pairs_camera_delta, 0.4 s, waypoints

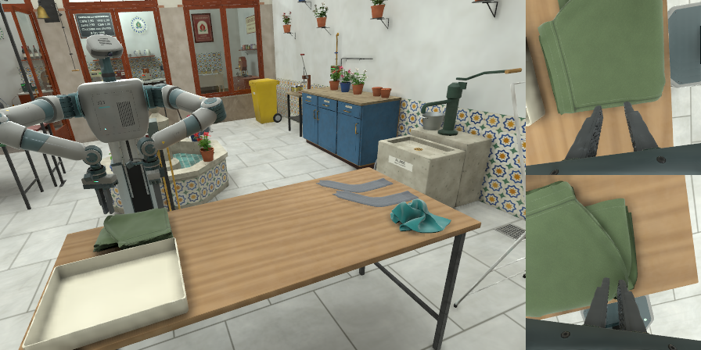R -678 157 1347, 7 92 38, -100 5 7, 15. L -451 124 1345, 7 92 38, -36 -34 87, 38. Base. Camera 728, -7 -92 -39

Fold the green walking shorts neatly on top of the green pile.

R: position x=+0 y=-8 z=+35 rotation rx=-1.6 ry=-21.5 rz=-9.2 | L: position x=+0 y=+0 z=+0 | base forward=+0 left=+0 turn_left=+0.0
